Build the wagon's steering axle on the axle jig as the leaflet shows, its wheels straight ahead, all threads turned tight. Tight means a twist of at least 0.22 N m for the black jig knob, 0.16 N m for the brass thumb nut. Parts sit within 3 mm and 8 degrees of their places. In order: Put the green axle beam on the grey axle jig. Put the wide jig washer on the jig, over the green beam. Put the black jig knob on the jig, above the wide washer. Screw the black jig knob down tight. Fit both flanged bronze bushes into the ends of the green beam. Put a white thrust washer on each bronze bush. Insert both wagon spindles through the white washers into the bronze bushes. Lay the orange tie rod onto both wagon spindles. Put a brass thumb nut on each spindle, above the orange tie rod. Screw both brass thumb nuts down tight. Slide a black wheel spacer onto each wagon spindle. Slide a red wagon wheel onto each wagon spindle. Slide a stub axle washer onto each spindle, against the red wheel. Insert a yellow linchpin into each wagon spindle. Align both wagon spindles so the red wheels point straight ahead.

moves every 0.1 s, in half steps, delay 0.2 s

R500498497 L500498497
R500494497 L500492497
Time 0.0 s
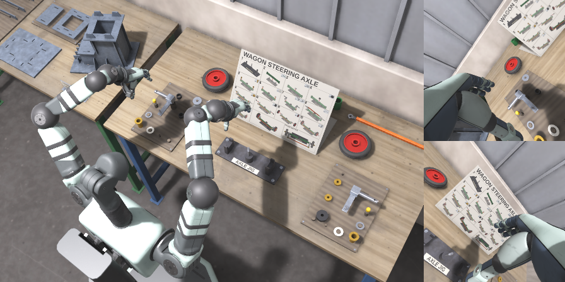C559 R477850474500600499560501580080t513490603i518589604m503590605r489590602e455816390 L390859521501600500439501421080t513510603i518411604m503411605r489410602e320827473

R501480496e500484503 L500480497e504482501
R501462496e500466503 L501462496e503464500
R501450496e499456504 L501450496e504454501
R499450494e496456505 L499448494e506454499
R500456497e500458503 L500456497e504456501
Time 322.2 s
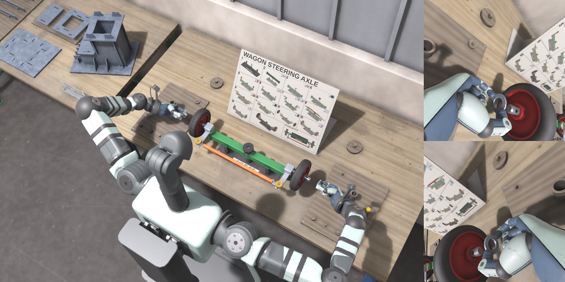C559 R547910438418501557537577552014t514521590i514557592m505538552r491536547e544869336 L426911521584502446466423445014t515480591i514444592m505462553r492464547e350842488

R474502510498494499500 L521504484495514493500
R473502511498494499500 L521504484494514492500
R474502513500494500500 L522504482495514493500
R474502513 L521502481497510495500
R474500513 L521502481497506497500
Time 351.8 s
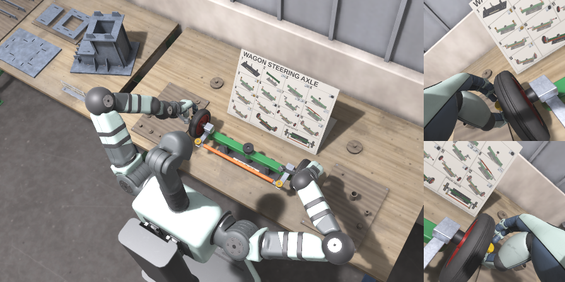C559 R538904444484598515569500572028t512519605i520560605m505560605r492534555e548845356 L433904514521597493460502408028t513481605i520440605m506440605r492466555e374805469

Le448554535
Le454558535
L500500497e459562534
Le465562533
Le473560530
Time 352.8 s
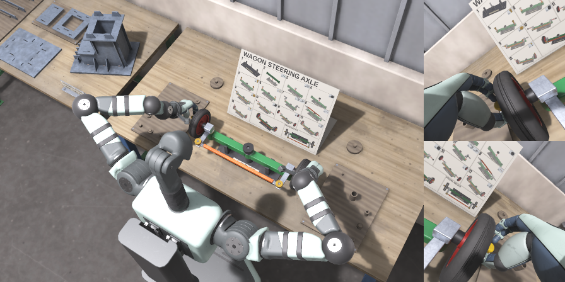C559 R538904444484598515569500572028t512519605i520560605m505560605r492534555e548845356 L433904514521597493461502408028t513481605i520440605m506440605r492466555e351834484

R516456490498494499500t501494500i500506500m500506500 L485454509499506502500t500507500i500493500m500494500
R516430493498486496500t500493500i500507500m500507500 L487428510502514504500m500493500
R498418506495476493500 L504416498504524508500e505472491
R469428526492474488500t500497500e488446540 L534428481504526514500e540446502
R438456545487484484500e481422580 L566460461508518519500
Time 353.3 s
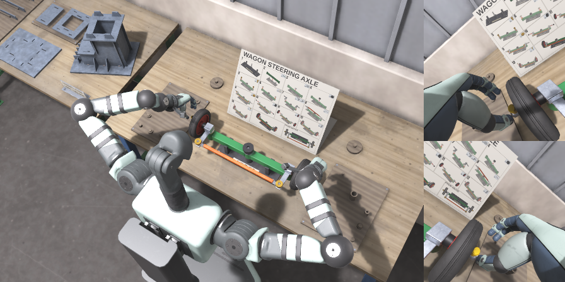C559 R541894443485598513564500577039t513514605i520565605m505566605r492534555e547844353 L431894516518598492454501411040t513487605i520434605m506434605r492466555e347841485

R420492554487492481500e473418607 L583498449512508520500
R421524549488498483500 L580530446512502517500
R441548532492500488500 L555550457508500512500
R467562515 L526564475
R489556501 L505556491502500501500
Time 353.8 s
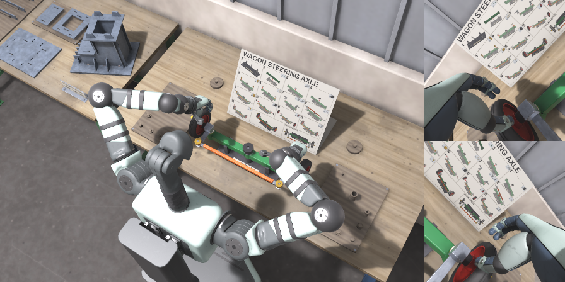C559 R525890454498600501555500583042t513512605i520567605m505567605r492534555e541827373 L448891506502600499445500417042t513488605i520434605m506433605r492466555e368823486

R497530497 L497530497
R498508496 L498508499
hold
hold
L498498499
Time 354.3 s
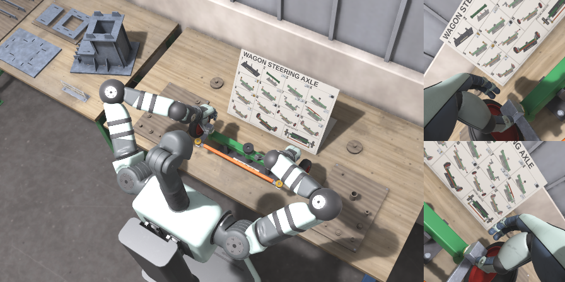C559 R523899455499600500555500583042t513512605i520567605m505567605r492534555e540827381 L450900504500600500445500417042t513488605i520434605m506433605r492466555e377823489

hold
hold
hold
R501516496503500497500 L497514497503500497500
R502534494505500497500 L494530498505502494500
R502544494505502497500 L493538497506502492500
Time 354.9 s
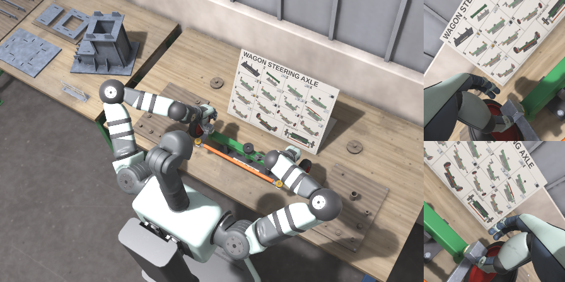C559 R523899455499600500555500583042t513512605i520567605m505567605r492534555e540827381 L450900505500600500445500417042t513488605i520434605m506433605r492466555e377823489

R499538494507502498500 L494534498506502492500
R498524496 L497520497
R498508496 L497506497
hold
hold
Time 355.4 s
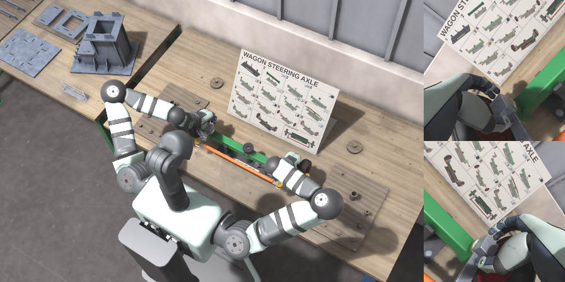C559 R523908454502600505556495583042t513512605i520567605m505567605r492534555e542831383 L449908505505600504444507418042t513488605i520434605m506433605r492466555e376828492

hold
Rr500500501
hold
L501498498
hold
L500500497
hold
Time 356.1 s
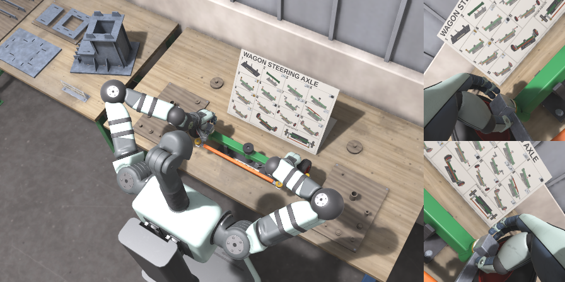C559 R523908454502600505556495583042t513512605i520567605m505567605r491534556e542831383 L449908505505600504444507418042t513488605i520434605m506433605r492466555e377828492

hold
Rt500504500i500496500m500496500 Lt500495500i500504500m500503500
Rt500505500i500495500m500495500 L500498497t500494500i500505500m500505500
Rt500505500i500495500m500495500 Lt500494500i500505500
Rt500505500i500494500m500495500 Lt500495500i500505500m500505500
Rt500505500i500494500m500495500 Lt500496500i500505500m500505500
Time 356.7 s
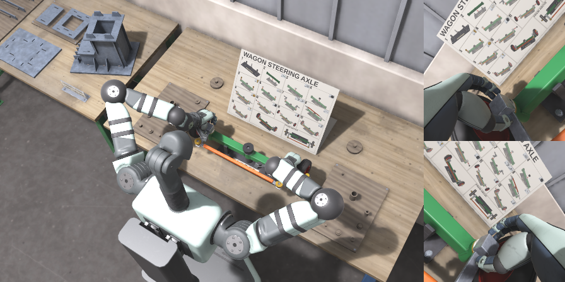C559 R523908454502600505556495583037t513514605i520564605m505564605r491534556e542831383 L449908504505600504444506418036t513485605i520436605m506435605r492466555e377828492

Ri500494500m500495500 Lt500496500i500505500m500505500
Rt500505500i500499500m500499500 Lt500501500i500503500m500505500
Rt500506499i499496499m500497499r500500499 Lt500499500i500501500m499500500
Rt502519494i498489497m500491496r500500498 Lt501486496i499507498m499505498r500500499
Rt503530488i498483495m499484494r500500497 Lt502472491i498513496m499511496r500500498
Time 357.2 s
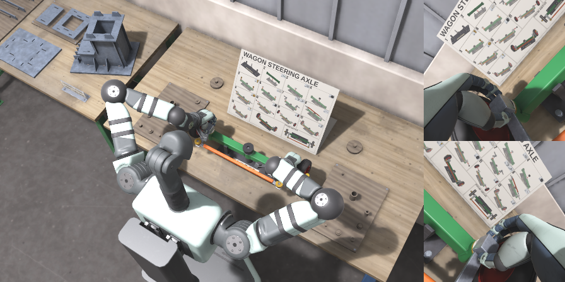C559 R523908454502600505556495583027t513520605i520559606m505560606r491534556e542831383 L449908504505600504444507418028t513482605i520441606m506441606r492466555e377828492

Rt504533486i498481494m499483493 Lt504465485i498518494m500516493
Rt504533485i498480493m499482493r500500498 Lr500500498
Rt502526490i498484495m500486495r500500498 Li498519493m499516493r500500498
Rt502523492i498485496m500487496r500500498 Li497519494r500500498
Rr500500498 Lr500500498
Rr500500498
Lr500500498
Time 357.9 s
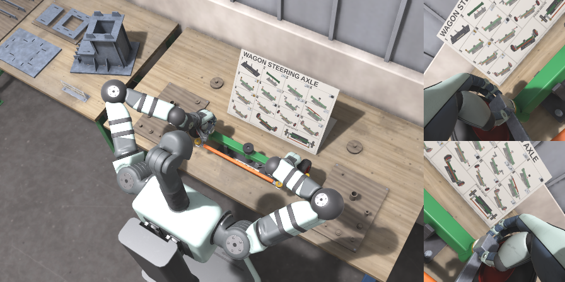C559 R523908454502600505556495583024t513521604i521558606m505558605r491534551e542831383 L449908504505600504444506418023t513479604i520442605m505442605r492466551e377828492

R497498500497500500500t502524491r500501498 L500498500
R498498506493498499500 L504498501498498506500
R498500509490498500500 L509498502497498510500t504467485r500499498
R497500513490498500500t503527490m500487495r500501498 L513500503497498510500
R497502516490498500500t504531488i497485495m500487494 L515500504498500509500
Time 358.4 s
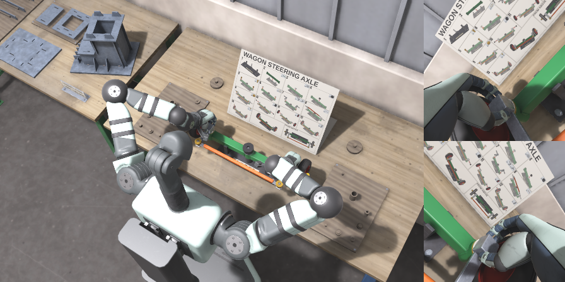C559 R523908454502600501555498583024t512520604i521557606m505557605r491535549e542831384 L449908504502600503444504417023t512479604i519443605m504443605r492466549e378827492

R496502517492498501500t505535486i497485495m500486494 L517502504498500506500
R497502516494500501500t506537484i498485494r500501499 L517502504499500504500t505464485i499515495m501513495r500499499
Rt507536485 L513502503499500502500
R499502507503500500500i499486495 L507502501
R497502500507498501500 L501500498501502493500
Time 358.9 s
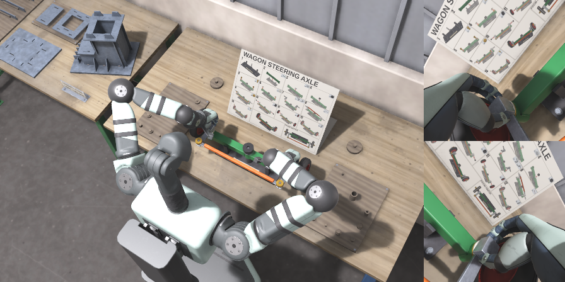C559 R523909456503600493555504583024t510518605i519554605m506555604r491536547e540829389 L451908505495600502445499417024t510482604i518446605m504445604r492465547e385825492

R498500496509498502500 L497500497502502491500
R499498492509500502500 L493498497502500491500
R499498492t507537484 L493498497502500494500
R498498493503500500500 L495498496t506463484r500499500
Rt505530489i498488497m498489496
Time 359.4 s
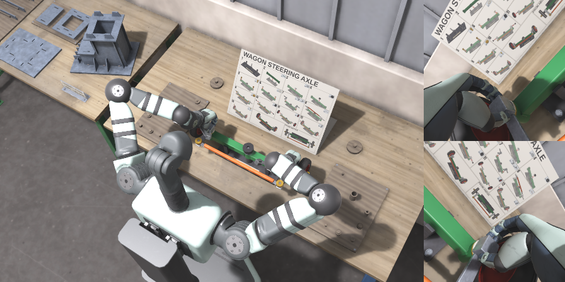C559 R523908455502600499555500584024t512519605i520556605m506556605r491536547e541830386 L450908505501600503445502417024t511481604i519445605m506444605r492464547e381826492

R498498499t504526491i498488497m498490496
hold
Rt505529489i499485495m500487495
Rt504524492i499488496m500490496 Lt503472490i499512496m499511496
Rt501508498i500496499m500496499 Lt501490498i500504499m500504499
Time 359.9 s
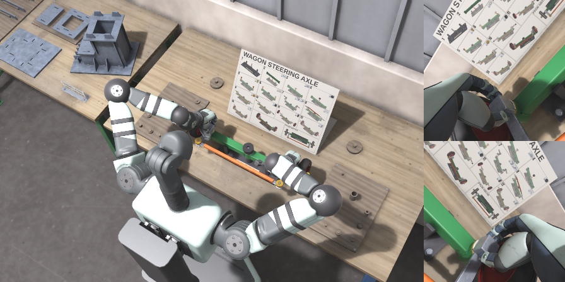C559 R523908455502600499555499584024t512520604i519557606m505557605r491536547e541830385 L450908505501600503444503417023t512480604i519444605m506444605r492463547e380826492

Rt499500500i499501500m499500500 Lt500501500i500499500m500499500
Rt500499500m499501500
Ri499501500m500501500 Lt500501500
Rt501500500i500501500m500501500 Li500499500m500499500
Rt500498500i500503500m500503500 Lt500502500i500497500m500497500
Rt500494500i500506500m500507500r500499502 Lt501506500i500493500m500493500r500501502
Rt500492500i500508500m500509500r500498505 Lt501508500i500491500m500491500r500502505
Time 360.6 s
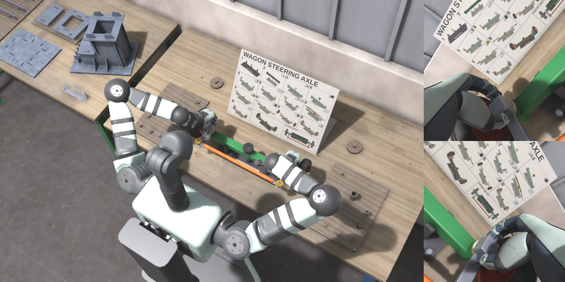C559 R523908455502600499555499584029t512518605i519559606m505559606r491536547e541830385 L450908505501600503444503417029t512483605i519442606m506441605r492463547e380826492

Rt501495500m501506500r500498506 Lt501505500i501494500m500494500r500502505
Rr500498505 Lt500502500r500502506
Rr500499504 Lt500499500r500501504
Rr500500503
hold
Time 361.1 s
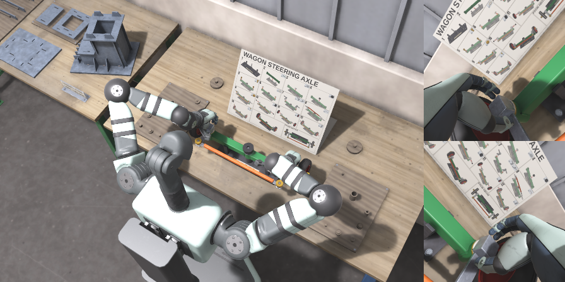C559 R523908455502600499555499584043t513511605i519567606m505567606r491534553e541830385 L450908505501600503444503417043t512490605i520433606m506433605r492466553e380826492

Rt500501500i501500500 Lr500500501
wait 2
R497464500502500501500e499494486 L498464496497500500500
R494428501502500504500e491480472 L497430495494498501500
R493402497e483466463 L493404489496498502500
R496398486500500503500e483466458 L485400490497500500500
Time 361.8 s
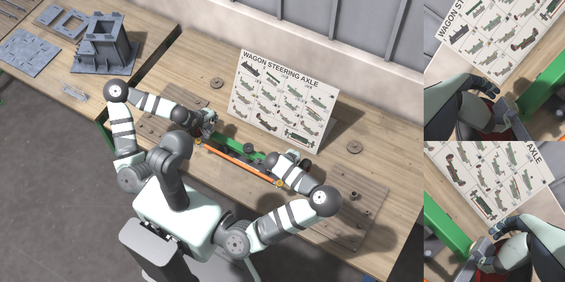C559 R523904455501600500555499584043t513512605i520567606m506567606r491534555e541829384 L450903505501600502444502417042t512489605i520433606m506433605r492466555e379825491

R515410469503500505500e500492430 L463410504495500493500
R538432451508500512500 L438434519492500488500
R562464437512500517500 L417464533488500483500
R576490428514500521500 L406488542485500480500
R576506428514500521500 L408502544485500480500
